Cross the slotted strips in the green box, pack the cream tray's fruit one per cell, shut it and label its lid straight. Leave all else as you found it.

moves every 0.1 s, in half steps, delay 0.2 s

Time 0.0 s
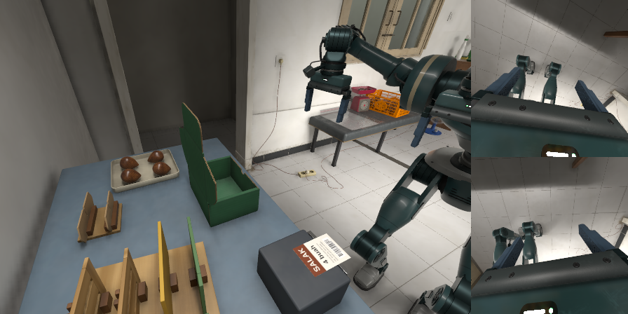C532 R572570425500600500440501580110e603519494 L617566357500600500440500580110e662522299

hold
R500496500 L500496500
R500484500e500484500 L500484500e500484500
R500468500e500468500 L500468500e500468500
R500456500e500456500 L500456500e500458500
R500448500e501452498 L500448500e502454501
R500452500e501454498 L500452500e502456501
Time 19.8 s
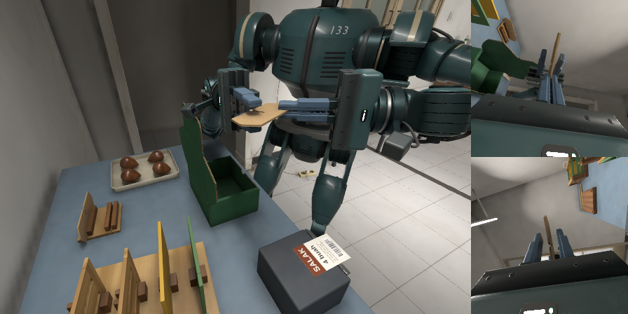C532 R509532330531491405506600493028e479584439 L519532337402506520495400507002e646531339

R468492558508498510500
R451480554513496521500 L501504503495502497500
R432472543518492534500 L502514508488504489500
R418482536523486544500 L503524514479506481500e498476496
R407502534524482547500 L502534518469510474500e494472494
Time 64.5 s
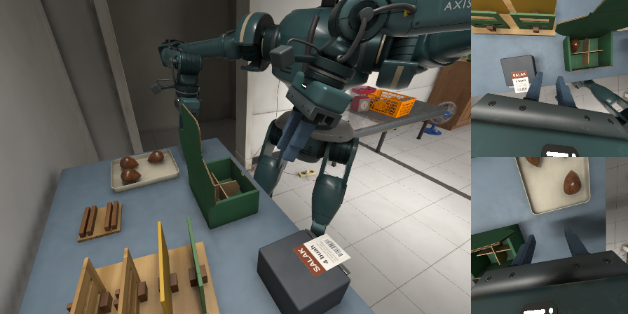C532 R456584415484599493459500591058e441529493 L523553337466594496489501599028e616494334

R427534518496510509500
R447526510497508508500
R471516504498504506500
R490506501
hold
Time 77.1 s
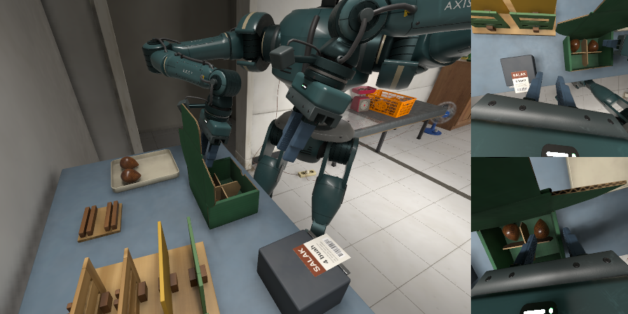C532 R478586389475597495459494591052e440527446 L523553337466594496489501599028e616494334

R449488586505502482500
R444490587504502483500
R435496575502500487500
R421504553499496494500
R410512526496494502500
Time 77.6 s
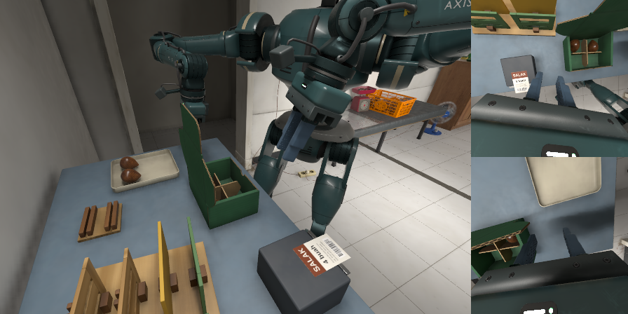C532 R464583411491600498459498591052e437524480 L523553337466594496489501599028e616494334

R405518494494492508500
R404522467492492512500
R408524447494492513500
R416522439494492513500e490506454
R424520437494492513500e490502450
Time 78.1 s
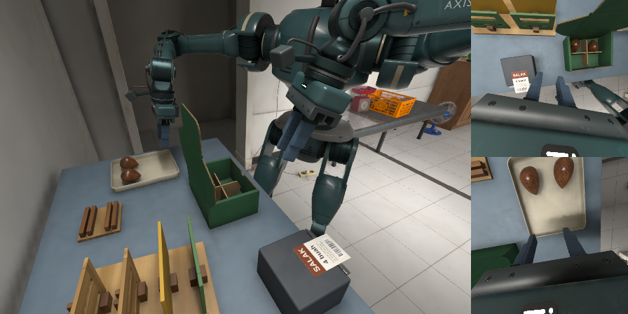C532 R441587409486599492454501589052e439524488 L524553337466594496489501599028e616494334

R434516444495494511500
R453512456497496508500
R471508471497498505500
R487502487
hold
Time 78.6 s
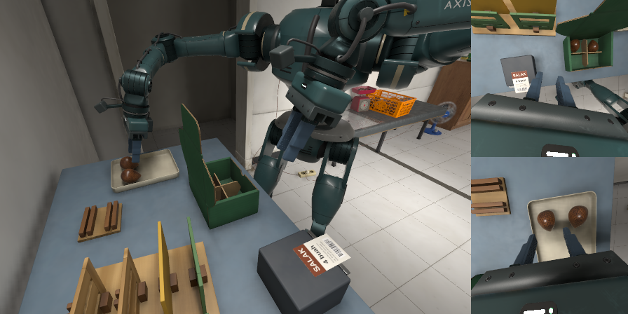C532 R423592395478597487449500586052e437526476 L523553337466594496489501599028e616494334

hold
R495516497500496500503
R486532495500494500500
R481548492500494500500
R481554492500494500500
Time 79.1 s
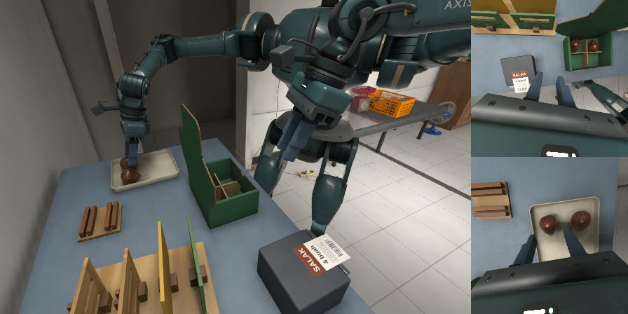C532 R422594394478597486448500585055e437526476 L524553337466594496489501599028e616494334

R484552492
R486546493499498502500
R490538493
R493530496
R497516498
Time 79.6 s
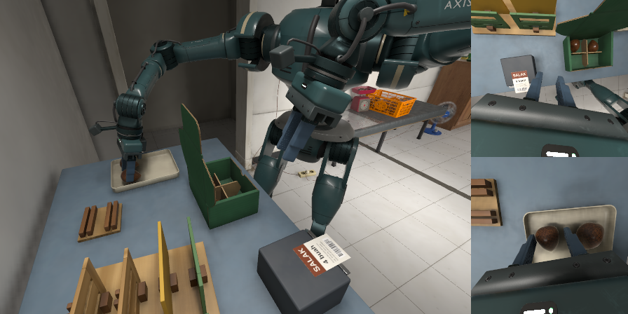C532 R418608392478596485444500583055e437531472 L523553337466594496489501599028e616494334

hold
hold
R500500500500500500496
hold
R500500500500500500496
hold
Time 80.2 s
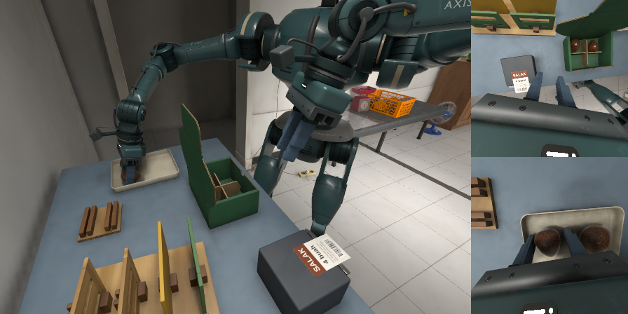C532 R417611391478596485444500583052e437533470 L523553337466594496489501599028e616494334

R500500500500500500496
hold
R500500500500500500496
hold
R500500500500500500496
hold
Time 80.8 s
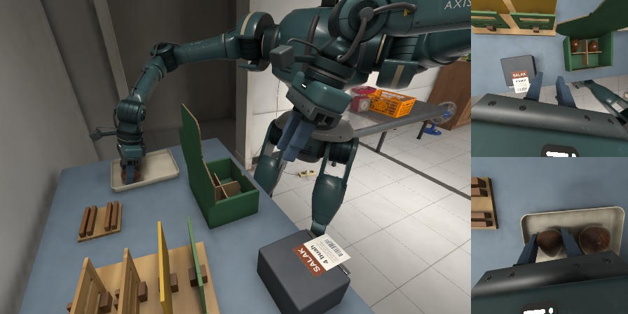C532 R417611391478596485444500583044e437533470 L523553337466594496489501599028e616494334

R500500500500500500506
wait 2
R500478500
R502456501
R506442506501500498500e497474515
R514442514502502497500
R530458530503504492500
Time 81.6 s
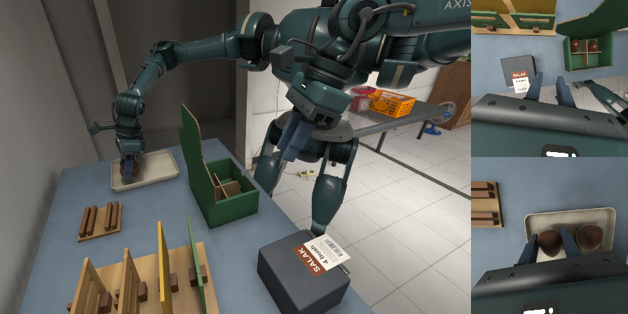C532 R417604392478596485444500583042e437531472 L523553337466594496489501599028e616494334

R546476546504506491500
R559478559504508491500
R569474566505508489500
R578468563502508489500
R584466551500506493500
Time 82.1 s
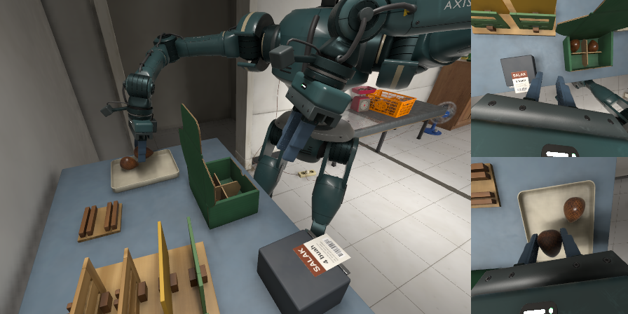C532 R429595403484598489449502586042e438526481 L523553337466594496489501599028e616494334

R591466533501506496500
R597470510501504496500
R599476485498504499500
R596482466497502501500e483502436
R590488449497502501500e482502408
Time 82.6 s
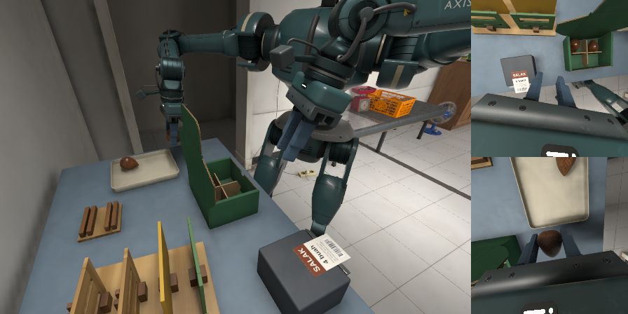C532 R453586412488599490453503588042e440524491 L523553337466594496489501599028e616494334

R586494440496502502500
R581500434496500502500
R575502428496500502500
R571504423496502502500
R571506420496500502500
